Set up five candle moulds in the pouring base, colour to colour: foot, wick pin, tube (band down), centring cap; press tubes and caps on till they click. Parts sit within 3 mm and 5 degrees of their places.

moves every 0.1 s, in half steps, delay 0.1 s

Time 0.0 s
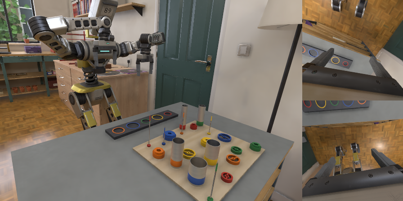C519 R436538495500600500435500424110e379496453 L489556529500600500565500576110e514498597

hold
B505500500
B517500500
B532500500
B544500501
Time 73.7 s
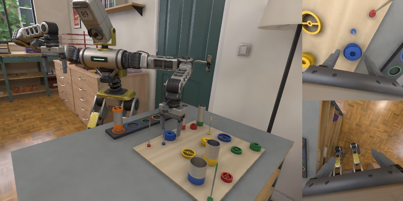C519 R371548484500600500405500531110e309506520 L522604426500600500424500565075e546534492

L498516499
hold
hold
L500500500500500500460
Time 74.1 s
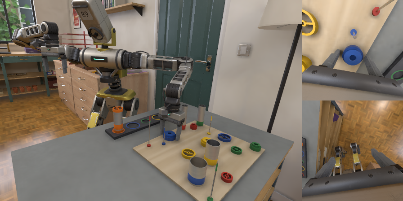C519 R371548484500600500405500531110e309506520 L522607425500600500424500565075e546534491

L500500500500500500460
L500500500500500500460
L500500500500500500490
L500500500500500500490
L500500500500500500490
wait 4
L500490500
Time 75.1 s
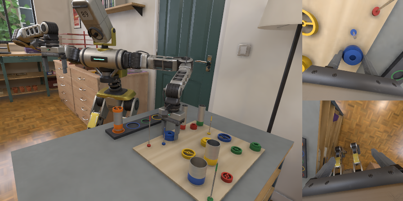C519 R371548484500600500405500531110e309506520 L522607425500600500424500565058e546534491

L499480502
L493474506500498500500
L482472511500496500500
L461476522500492500500
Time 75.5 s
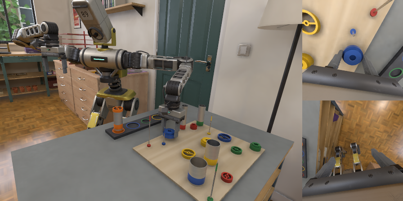C519 R371548484500600500405500531110e309506520 L521603426500600500423500564058e546534493

L443484533500486500500
L425492543500482500500
L412498552502480501500
L407498554502480501500
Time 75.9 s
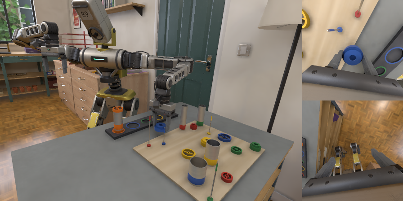C519 R371548484500600500405500531110e309506520 L507600434500600500417500555058e547534494

L409498555500480500500
L412498552500480500500
Re500500500 L418502548502480501500e483488461
L433508540502484501500
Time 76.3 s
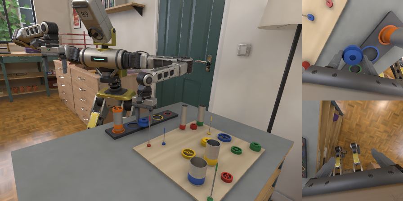C519 R371548484500600500405500531110e309506520 L487600446500600500409501542058e544533487

L452512528499488502500
L472516518
L489514506502498501500
L497508501
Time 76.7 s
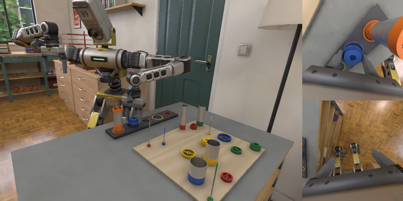C519 R371548484500600500405500531110e309506520 L478603452500600500407500536058e541532482

hold
L500500500
hold
hold
L501506498
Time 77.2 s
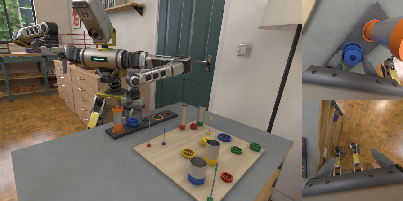C519 R371548484500600500405500531110e309506520 L477603452500600500406500535058e541532482

L503512499
L502516501
L500516500
L501514498
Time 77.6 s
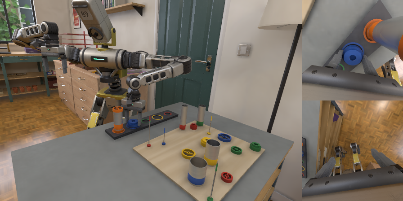C519 R371548484500600500405500531110e309506520 L478606451500600500407500535058e541532481

L500514500
hold
hold
hold
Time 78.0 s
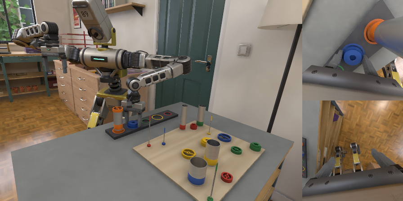C519 R371548485500600500405500531110e309506520 L478608451500600500407500536058e540532481

hold
hold
hold
L500502500500498500518
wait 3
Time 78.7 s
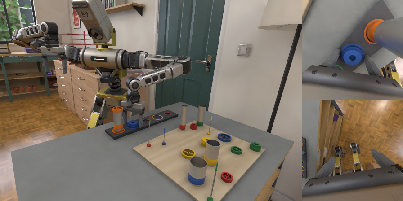C519 R371548484500600500405500531110e309506520 L478608451500600500406500535076e540532481

L502500501
L502492501
L500480500
L502464496
L508454493500502500500
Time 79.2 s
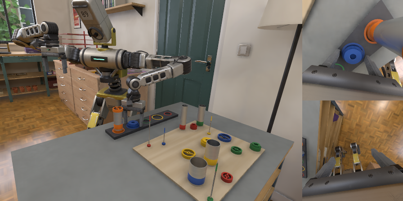C519 R371548484500600500405500531110e309506520 L478605451500600500406500535076e541532482

L518454480500504500500
L530458468500504500500
L544464452500506500500
L555466437500508500470
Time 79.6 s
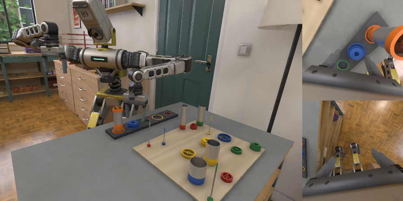C519 R371548484500600500405500531110e309506520 L483595446500600500407500537076e543531486

L564468428500508500500
L570468424500510500500
L572466421500510500500
L569466422498510499500
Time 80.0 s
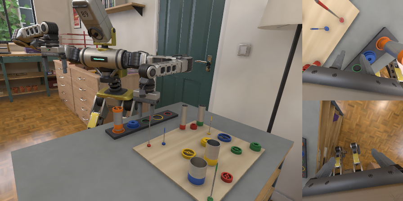C519 R371548484500600500405500531110e309506520 L498587430499600501410499544046e543531485

L564472428499510497500
Re500500500 L558478436499508497500e485482475
L544492452498506499500
L528504467498504499500
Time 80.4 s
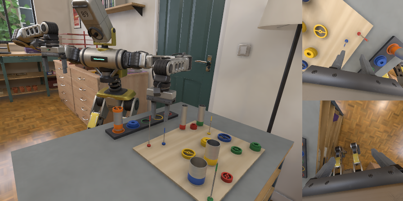C519 R371548484500600500405500531110e309506520 L511582415500600500413499549046e540528481

L515516483
L505516494
hold
L500502500
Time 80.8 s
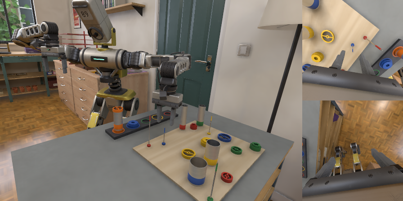C519 R371548484500600500405500531110e309506520 L514584412500600500414500551046e539528479

hold
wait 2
L500510500500500500476
L500520500
L500532500
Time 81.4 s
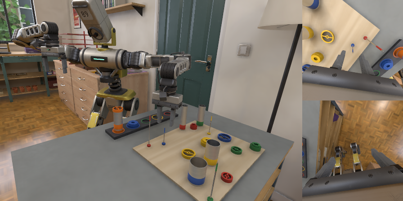C519 R371548484500600500405500531110e309506520 L514586412500600500414500550022e539528479

L500540500
L500532500
L500518500
L500508500
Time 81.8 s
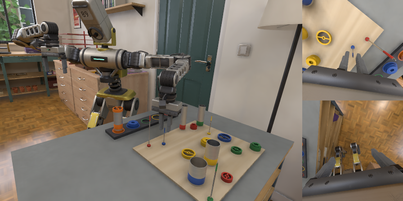C519 R371548484500600500405500531110e309506520 L514593412500600500414500550022e539529479

hold
hold
L500500500500500500478
hold
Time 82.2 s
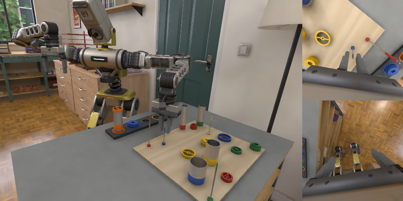C519 R371548484500600500405500531110e309506520 L514593412500600500414500550021e539529479

hold
hold
hold
hold
L500490500
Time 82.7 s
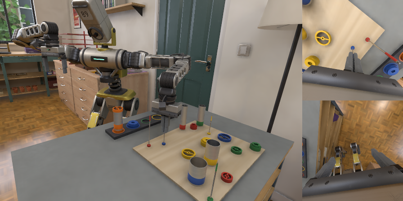C519 R371548484500600500405500531110e309506520 L514593412500600500414500550002e539529479

L499478502
L497466507
L490460513
L480462524
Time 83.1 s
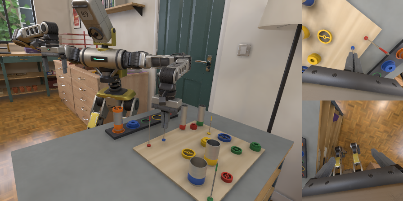C519 R371548484500600500405500531110e309506520 L513587413500600500414500550002e540529480

L472470538
L461480555
L451486568
L442488579
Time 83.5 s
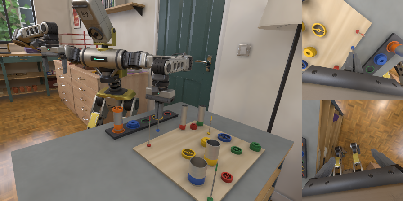C519 R371548484500600500405500531110e309506520 L505582424500600499414501550002e543530486

L436490585
L439492584
L443494580
L452502566
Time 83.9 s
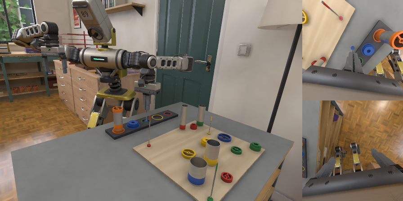C519 R371548484500600500405500531110e309506520 L491580443500600499414501550002e545532490

L465508548
L480514528
L491514511
L497508503
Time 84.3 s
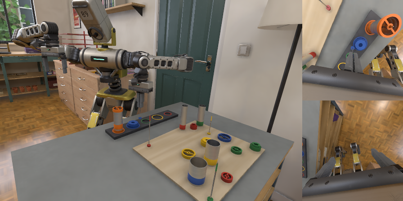C519 R371548484500600500405500531110e309506520 L486582450500600500414500550002e546532491

hold
L500502500
hold
hold
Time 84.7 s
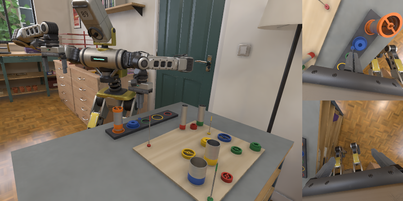C519 R371548484500600500405500531110e309506520 L486583450500600500414500550002e545532491

hold
L493500501
L485500504
L473504505
L466510506
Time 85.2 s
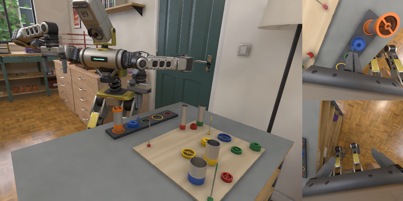C519 R371548484500600500405500531110e309506520 L483583450500600500414500550002e544531488

L471516506
L478520505
L488518503
L497514501
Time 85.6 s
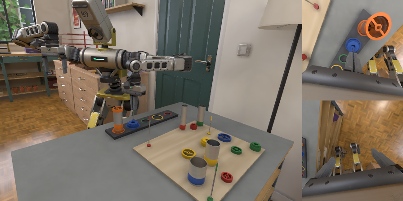C519 R371548484500600500405500531110e309506520 L478587451500600500414500550002e542530484

L500514500
L503512499
L500510500
L500510500
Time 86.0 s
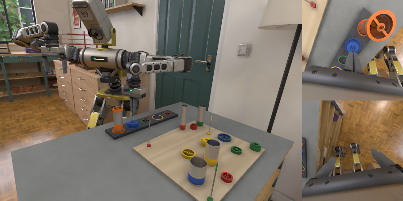C519 R371548484500600500405500531110e309506520 L478589451500600500414500550002e542531484

L500508500
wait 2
L500504500
L500502500500500500520
hold
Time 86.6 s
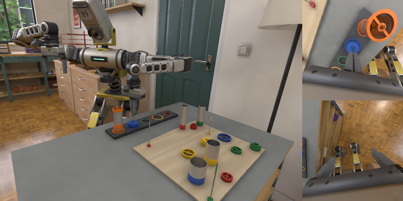C519 R371548485500600500405500531110e309506520 L478590451500600500414500550003e542531484

hold
hold
L500498500
L501490498
L501480498
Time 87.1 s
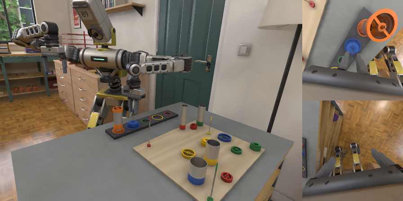C519 R371548484500600500405500531110e309506520 L478590452500600500414500551022e542531484

L500464500e501488503
L502454501
L505454494
L509460486499498502500
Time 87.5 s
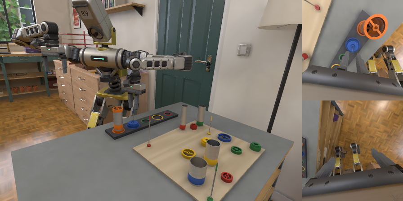C519 R371548484500600500405500531110e309506520 L478581451500600500414500550022e542529484

L512466479497496503500
L516468474494494504500
L520472465492492503500
L524476458492490503540
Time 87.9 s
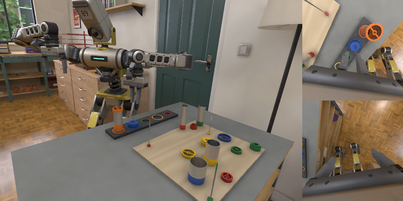C519 R371548484500600500405500531110e309506520 L481574446498600496412500547022e543529486

L529480452491490505540
L533484447489488506540
L537486440487486505512
L540490433487486505500
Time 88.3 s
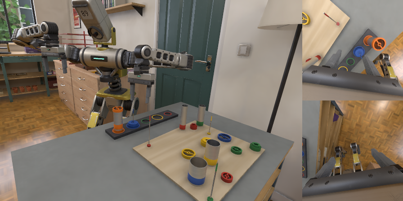C519 R371548484500600500405500531110e309506520 L488569435495599488408500539070e544529488

L545492426485484504500
L550494420482482505500
L554496412480482506500
L557498410480480504500
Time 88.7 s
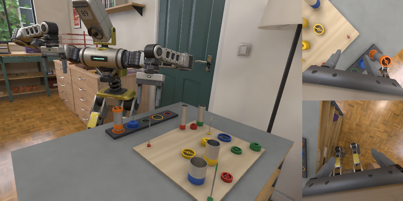C519 R371548484500600500405500531110e309506520 L499568418493597476404500527070e544529488

L558500408480480504500
L559500406479480503500
L558500408479478502500
Re502500501 L557500410479480502500e485488475
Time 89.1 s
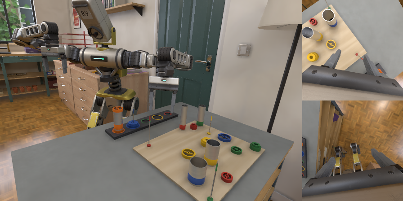C519 R371548484500600500405500531110e309506520 L512568398495592461401500512070e542529484

L554504417480482500500
L548504425480484500500
L542510433483486499500
L539514439485486500500
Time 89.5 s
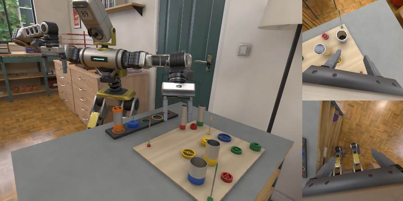C519 R371548484500600500405500531110e309506520 L523569380500586448400500499070e539527478

L535518443487486500500
L532520449487488499500
L528524453490490498500
L523530460490492498500
